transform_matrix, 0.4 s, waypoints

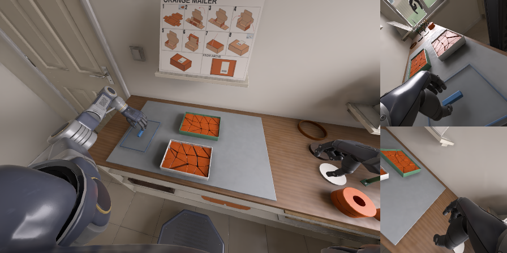R 383 -379 263, -1 0 -100, 98 18 -1, 35, tips 15 13 125, 15 80 125, 7 44 74, -10 40 66, -21 39 59. L 513 430 75, 0 0 -100, 2 100 0, 39, tips 15 -20 125, 21 -74 125, 4 -73 125, -13 -74 122, -28 -76 109. Base. Head 13 50. Camera 108 17 668, 63 14 -77, 23 -97 0
right matrix: -0.176 0.984 -0.006 0.383 0.984 0.176 0.004 -0.379 0.005 -0.005 -1.000 0.263; gripper: 0.035; thumb: 0.015 0.013 0.125; index: 0.015 0.080 0.125; middle: 0.007 0.044 0.074; ring: -0.010 0.040 0.066; little: -0.021 0.039 0.059
left matrix: -1.000 0.021 0.002 0.513 0.021 1.000 -0.002 0.430 -0.002 -0.001 -1.000 0.075; gripper: 0.039; thumb: 0.015 -0.020 0.125; index: 0.021 -0.074 0.125; middle: 0.004 -0.073 0.125; ring: -0.013 -0.074 0.122; little: -0.028 -0.076 0.109
base: 0.000 0.000 0.000
head: 0.227 0.872

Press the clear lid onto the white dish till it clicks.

right matrix: -0.176 0.984 -0.006 0.383 0.984 0.176 0.005 -0.379 0.006 -0.005 -1.000 0.263; gripper: 0.034; index: 0.015 0.081 0.125
left matrix: -1.000 0.029 0.000 0.514 0.029 1.000 -0.002 0.430 0.000 -0.002 -1.000 0.043; gripper: 0.023; thumb: 0.015 -0.028 0.125; index: 0.021 -0.066 0.125; middle: 0.004 -0.065 0.125; ring: -0.013 -0.066 0.122; little: -0.028 -0.068 0.109
base: 0.000 0.000 -0.001
